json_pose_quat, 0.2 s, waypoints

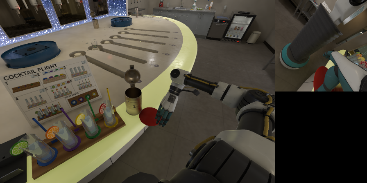R 297 -416 49, 11 17 -98, -50 86 9, 96, tips 15 -24 116, 21 118 117, 4 119 118, -13 119 114, -28 114 95. Base. Head -35 41. Camera 63 -55 595, 60 -43 -67, -58 -81 0
{"arm": {"position": [0.297, -0.416, 0.049], "rotation": [0.075, -0.254, 0.962, 0.069], "gripper": 0.096, "thumb": [0.015, -0.024, 0.116], "index": [0.021, 0.118, 0.117], "middle": [0.004, 0.119, 0.118], "ring": [-0.013, 0.119, 0.114], "little": [-0.028, 0.114, 0.095]}, "base": [0.000, 0.000, 0.000], "head": [-0.619, 0.722]}

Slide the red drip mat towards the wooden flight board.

{"arm": {"position": [0.300, -0.420, 0.047], "rotation": [0.106, -0.292, 0.950, 0.038], "little": [-0.028, 0.115, 0.094]}, "head": [-0.617, 0.722]}
